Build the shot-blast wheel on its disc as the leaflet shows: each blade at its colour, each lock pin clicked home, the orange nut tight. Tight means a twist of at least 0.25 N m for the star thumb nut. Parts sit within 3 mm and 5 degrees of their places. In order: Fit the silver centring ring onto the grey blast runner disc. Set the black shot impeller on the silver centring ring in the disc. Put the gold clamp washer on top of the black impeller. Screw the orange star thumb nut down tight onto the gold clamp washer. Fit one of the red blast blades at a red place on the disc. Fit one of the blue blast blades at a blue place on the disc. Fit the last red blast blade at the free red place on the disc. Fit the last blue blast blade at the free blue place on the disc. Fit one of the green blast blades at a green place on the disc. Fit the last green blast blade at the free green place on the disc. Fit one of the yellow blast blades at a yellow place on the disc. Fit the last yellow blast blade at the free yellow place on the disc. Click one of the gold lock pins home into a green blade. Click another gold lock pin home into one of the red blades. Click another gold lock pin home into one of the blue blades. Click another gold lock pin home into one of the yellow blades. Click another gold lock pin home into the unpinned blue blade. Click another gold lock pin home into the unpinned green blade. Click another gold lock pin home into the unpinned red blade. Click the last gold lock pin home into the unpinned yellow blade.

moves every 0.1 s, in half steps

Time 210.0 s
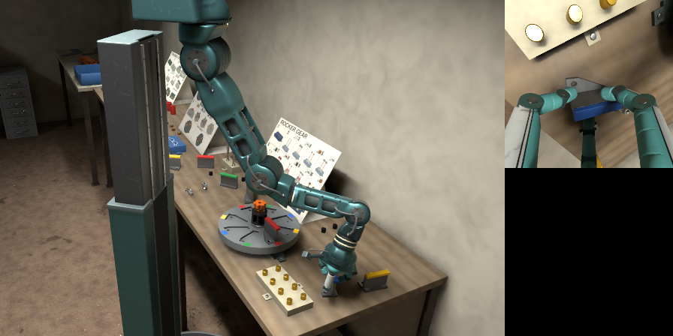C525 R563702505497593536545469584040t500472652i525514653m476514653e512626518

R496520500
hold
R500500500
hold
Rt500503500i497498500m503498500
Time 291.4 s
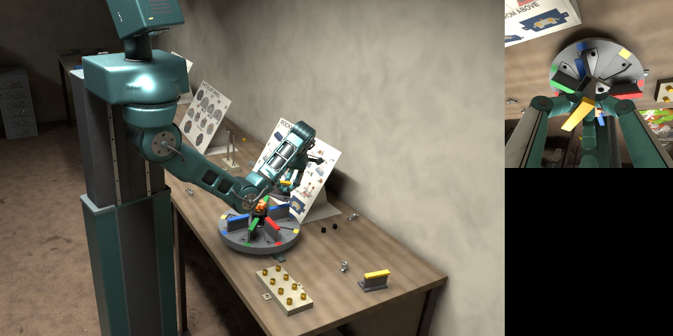C525 R533669579476597505472498404002t500485651i505503651m494504650e496650529

R511548417499504503500i482480482m515484486
R500560449497502503500t500525484i482480482m515484486
R498564484i482480482m515484486
R498560501i482480482m515484486
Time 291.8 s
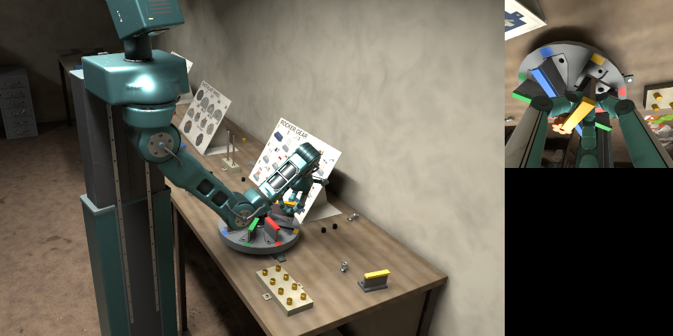C525 R534682568475597504470496405002t500485651i505503651m494504650e492657521

R500550500i482480482m515484486
R499528498i482479482m515484486
R499506498i482479482m515484486
Ri482479482m515484486
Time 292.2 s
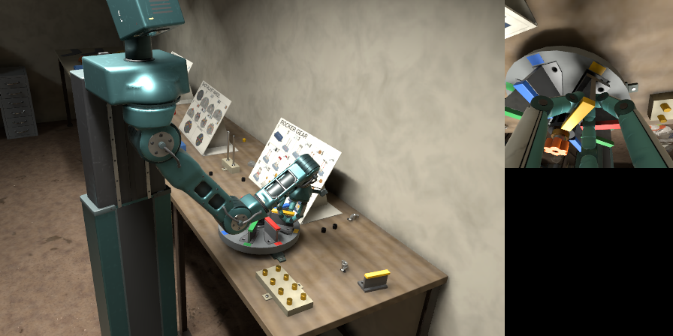C525 R534690568475597504470496405002t500485651i505503651m494504650e490659519

Ri482479482m514484486
Ri483479483m514484487
Ri483479483m514484487
R500500500i483479483m514484487
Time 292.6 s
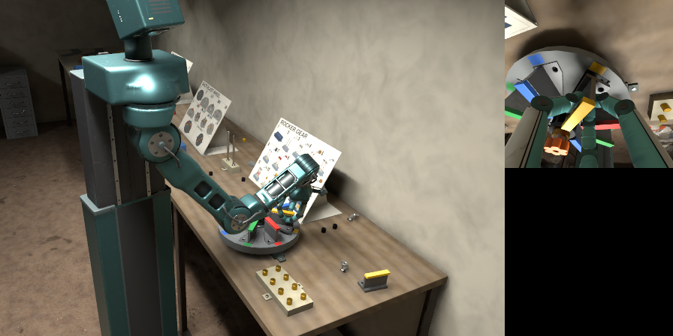C525 R534690568475597504470496405002t500485651i505503651m494504650e490659519

R500506500i483479483m514484487
R498512501498498501500i483479483m514484487
R498512501i483479483m514484487
R500510500i483479483m514484487
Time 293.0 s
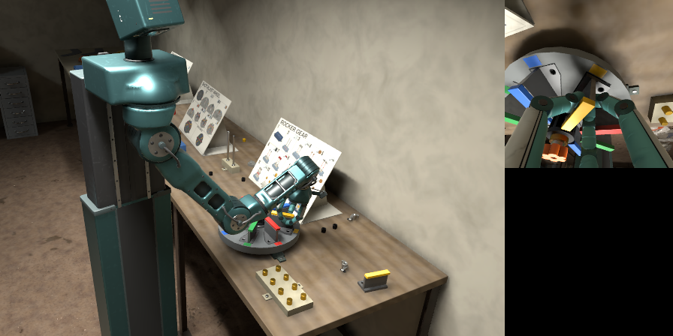C525 R534692568475597503471495404002t500485651i505503651m494504650e490659520

R500508500i483479483m514484488
R499506498i483479483m513484488
Ri484479483m513484488
Ri484479483m513484487
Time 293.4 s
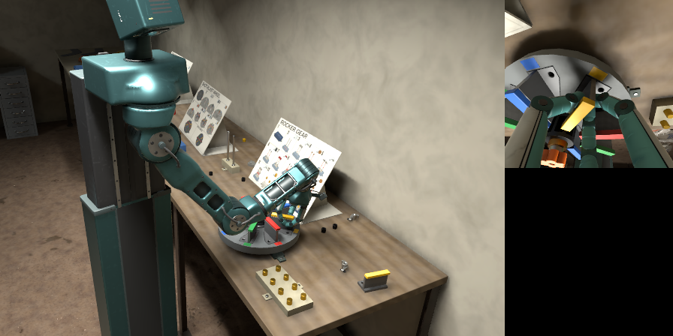C525 R534694568475597503471495404002t500485651i505503651m494504650e489659519

Ri484479483m513484487
Ri484479484m513484488
R500502500t500515492i489489492m508492494
R500500500t500501500i499499500m501499500
Rt500499500i501500500m499500500
R500500500t500499500i501501500m499501500
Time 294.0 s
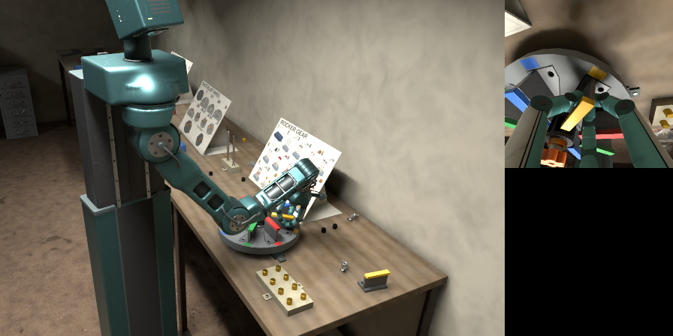C525 R534694568475597503471495404005t500483652i506504652m493504651e489659519

R500498500t500499499i502501499m499501499
Rt500498499i502501499m498501499
Rt500492500i511506500m490506501
R500496500t500489501i518510500m484509502
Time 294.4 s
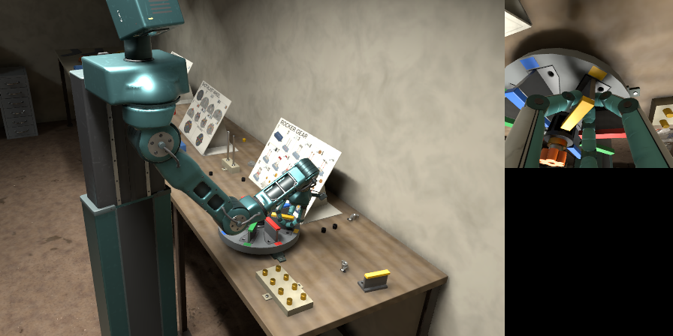C525 R534694568475597503471495404014t500479651i510506651m489506650e489659519

R501486502t500492501i514508501m488507502
R500468504t500498501i507504501
R501446504t500502500
R506424498
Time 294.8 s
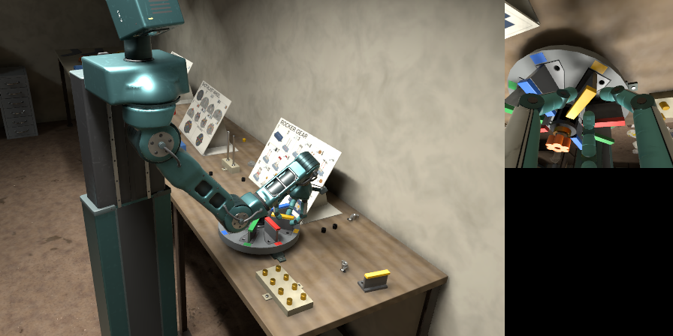C525 R535687568475597503471495404037t500472653i523513652m477513652e491657521

R522424479500494496500m500500501
R553452448500484487500
R578482424501478480500
R587502414502474478500
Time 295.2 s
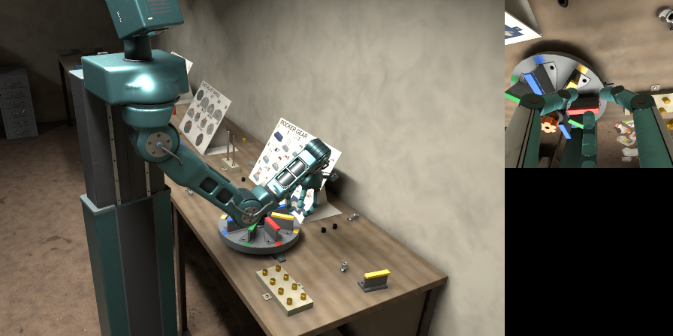C525 R545676559484599502481498402036t500473652i523513652m477513653e499652518

R585512413502474478500
R583516413502474476500
R583518413502476476500
R582518412501476474500
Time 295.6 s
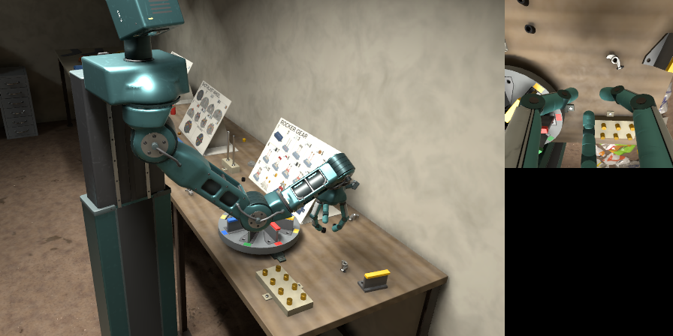C525 R565679540501600502500502400036t500473652i523513652m477513653e506649508

R581520410503474473500
R579520408502474471500
R575518410502476471500
R567516417502478471500
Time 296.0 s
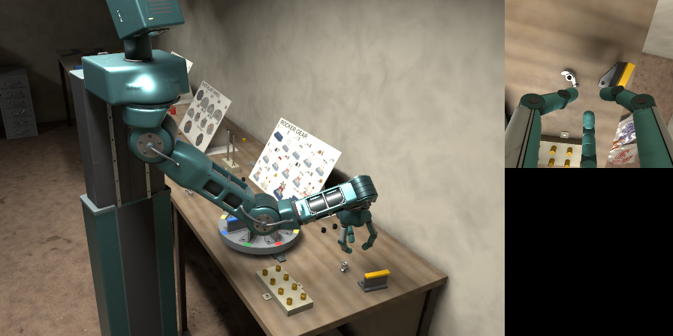C525 R583683520520598507520503402036t500473652i523513652m477513653e512644497

R557512430502482476500
R542510446501486480500
R527504464501492485500
R511502483500496494500
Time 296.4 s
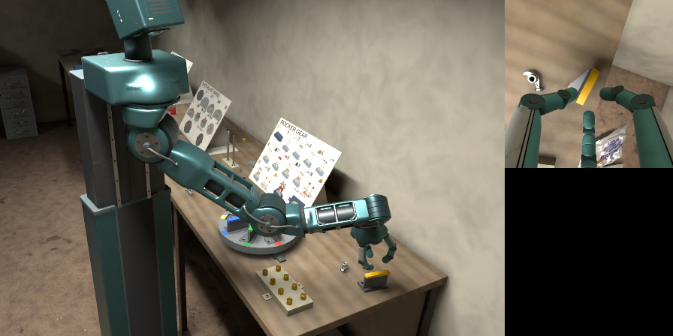C525 R594686508533594511530501405036t500473652i523513652m477513653e514640489

hold
hold
hold
hold
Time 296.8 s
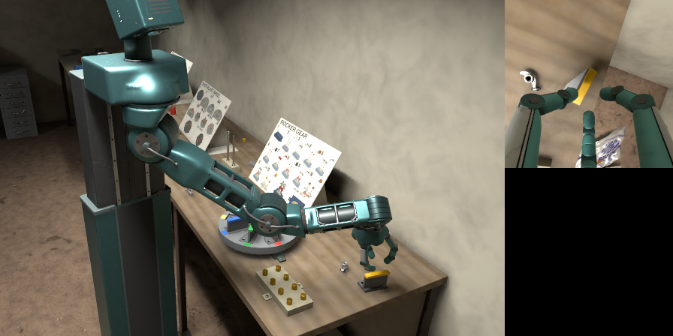C525 R594686508534593511531500405036t500473652i523513652m477513653e515639489

R501520502t500498500i501501500m498501500
R501540502
R500552500499500498500
R500554500
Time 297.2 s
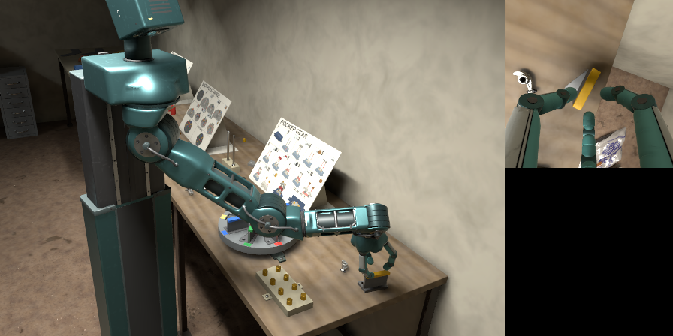C525 R594693508534593511531500405039t500472652i524514653m476514653e514640489

R500550500
R500542500
R499532503
R496524508
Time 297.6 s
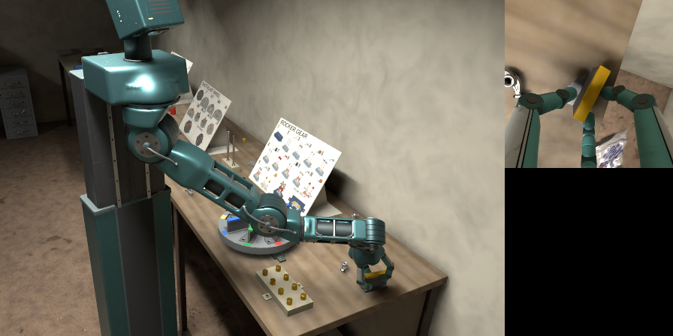C525 R594702508534593511531500405040t500471652i524514653m476514653e514640489

R496514508
hold
hold
hold
Rt500505500i496497500m505497500
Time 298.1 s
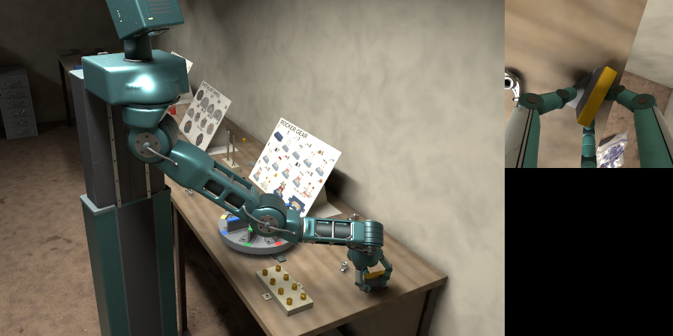C525 R594704509535593511531500405040t500471652i524514653m476514653e514640490

hold
Rt500505500i495497500m505497500
Rt500505500i495497500m505497500
Rt500504500i495497500m505497500
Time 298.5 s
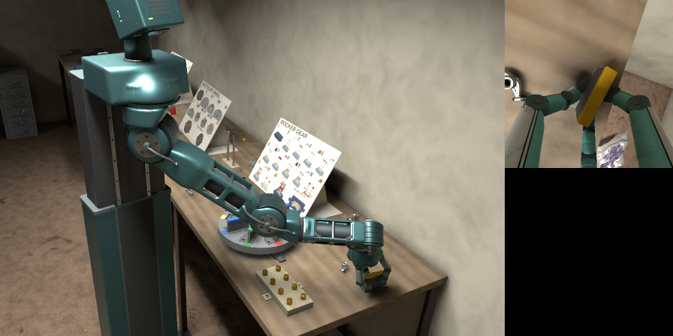C525 R594704509535593511531500405026t500479652i519511653m482510653e514640490

Rt500505500i495497499m505497499
Rt500505500i495497499m505497499
Rt500504500i495497500m505497500
Rt500505500i495497500
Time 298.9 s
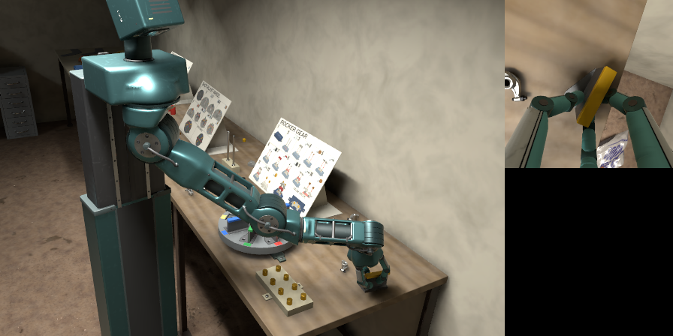C525 R594704509534593511531500405015t500484653i515509653m488507653e514640490

Rt500499500i495497499m504498500
Rt500499500i493496499m505497500
Rm505497500
Ri494496499m505497500
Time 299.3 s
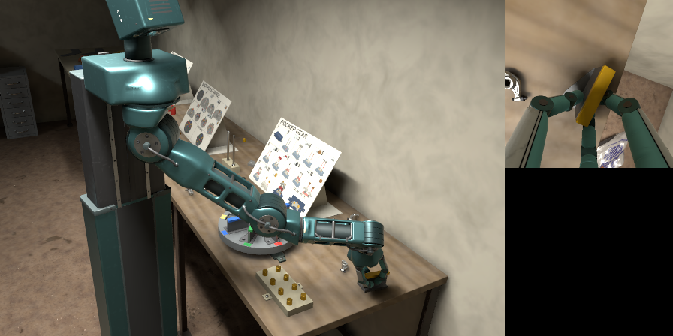C525 R594704509534593511531500405010t500482653i511506654m492505653e514640490

Ri493496499m505497499
Rt500502499i495497498m502499498
Rt500511495i487493491m513493491
Rt500520490i477487482m523487482
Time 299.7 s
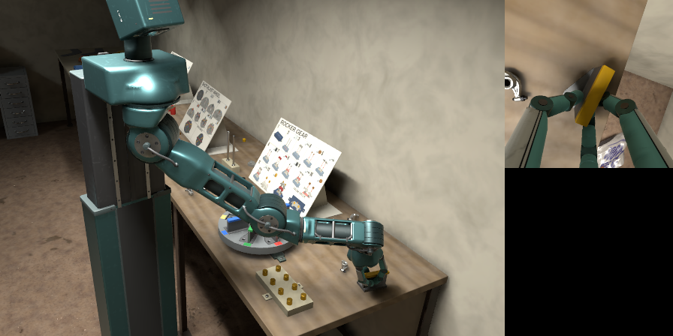C525 R594704509534593511531500405005t500482653i508504653m494503652e514640490

Rt500526485i471483475m529483475
R499484498
R501460497500500500500i473484477
R503430497500500500500
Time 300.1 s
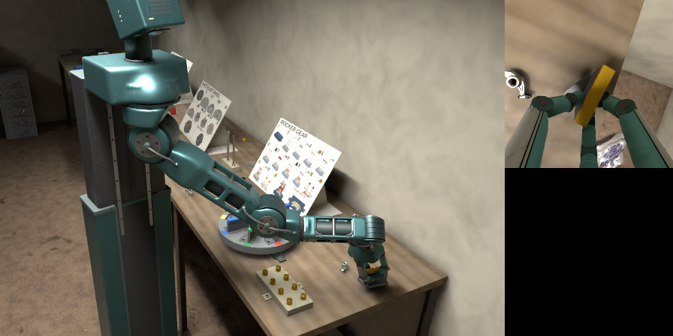C525 R594699509534593511531500405002t500484652i506503651m495503651e514641490

R499402498
R488394507500504500500
R472402521499508498500
R451424535499514498500
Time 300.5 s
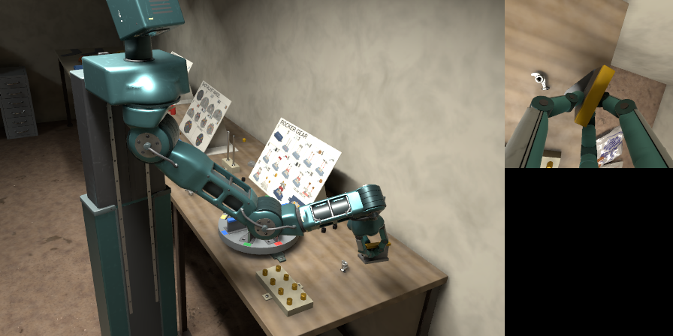C525 R590678511535593509527499404002t500484652i506503651m495503651e512643491

R437452547499520496500
R420478555499526496500
R404498564499530496500
R402508562500530496500
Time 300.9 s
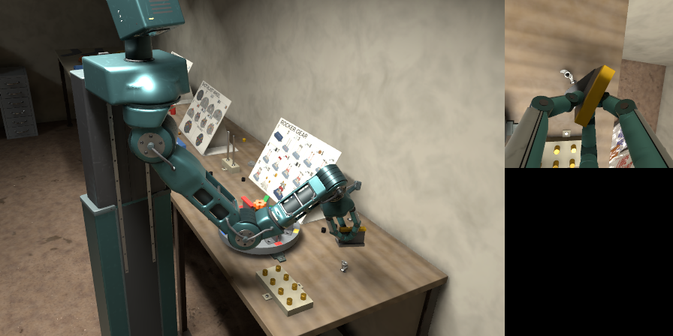C525 R571675523538592500507497400002t500484652i506503651m495503651e499657499

R406514557503526497500
R421514547503522497500
R442512533503516497500
R465506520503510497500
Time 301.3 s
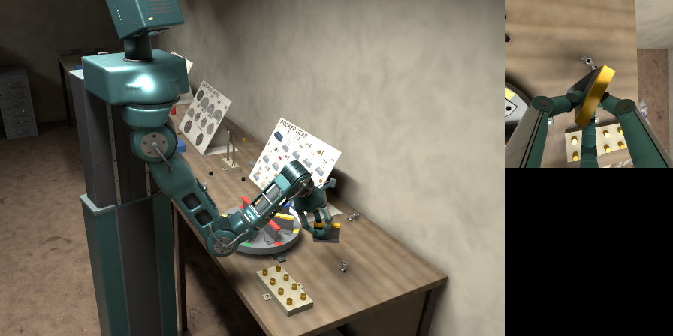C525 R556678532540592496492499400002t500484652i506503651m495503651e483667504

R484502508
hold
hold
hold
R500490500e503492501
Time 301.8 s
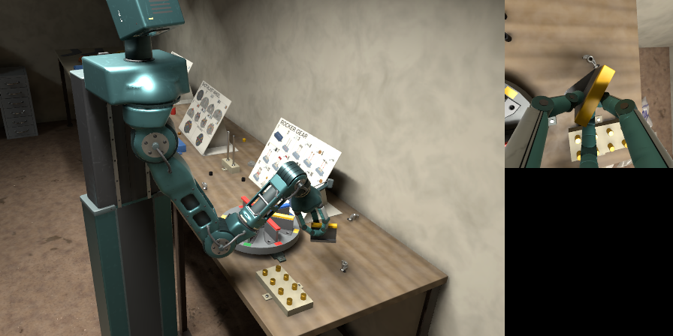C525 R555678532540591496491500400002t500484652i506503651m495503651e481668504

R500478500e503480501
R498466501e502468499
R497456499e503460501
R497446499e507456502
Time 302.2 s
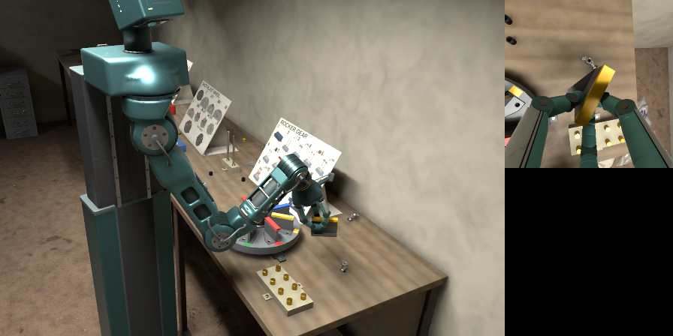C525 R555672532540591496491500400002t500484652i506503651m495503651e482662504

R500448500e507456502
R500456500e503458501
R498458501e500458500
R498458501e500458500
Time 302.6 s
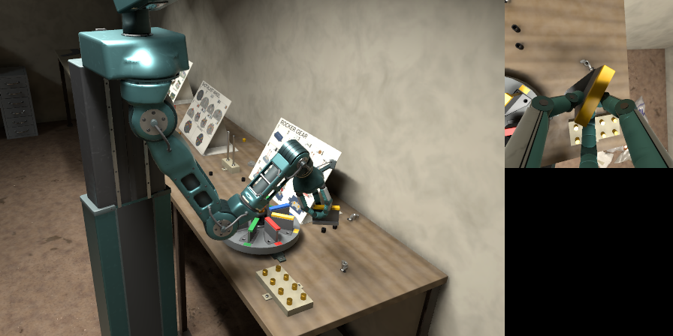C525 R555663532540591496491500400002t500484652i506503651m495503651e482652504

R497456499e500458500
R497456499e500458500
R498456501e500458500
R498456501e503458501
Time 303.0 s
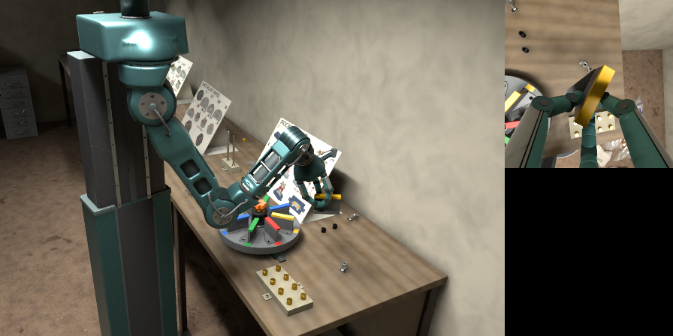C525 R555652532540591496491500400002t500484652i506503651m495503651e482643504

R500458500e503460501
R500458500e502460499
R497458499e500460500
R497460499e500460500
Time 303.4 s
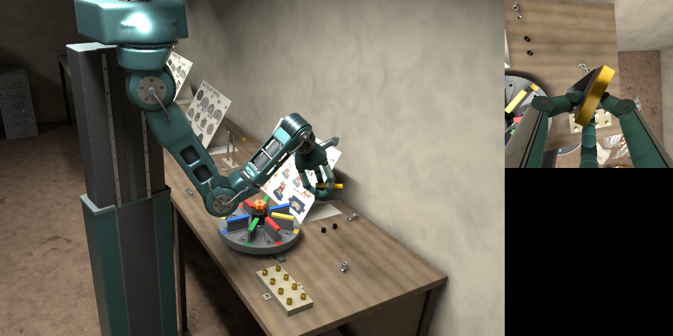C525 R555643532540591496491500400002t500484652i506503651m495503651e482634504

R497464499e497462499
R498474501e493466498
R500484500e495480498
hold
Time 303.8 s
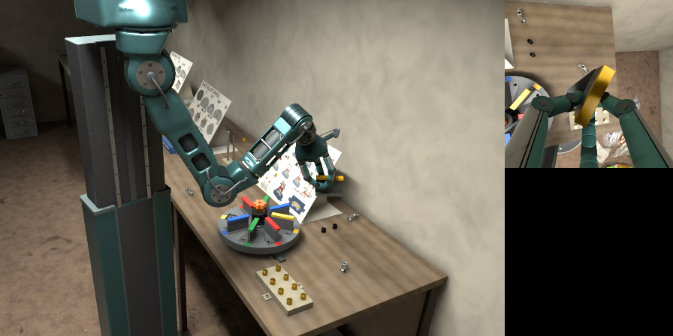C525 R555638532540591496491500400002t500484652i506503651m495503651e481628504

hold
hold
hold
hold
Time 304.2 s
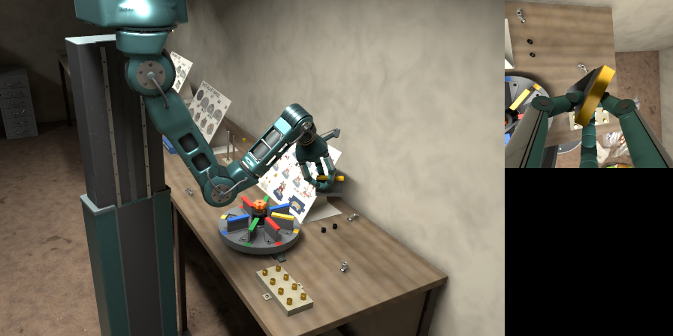C525 R555638532540591496491500400002t500484652i506503651m495503651e481628504

B494500502
B482500506
R495496504 B467500512
B455499517
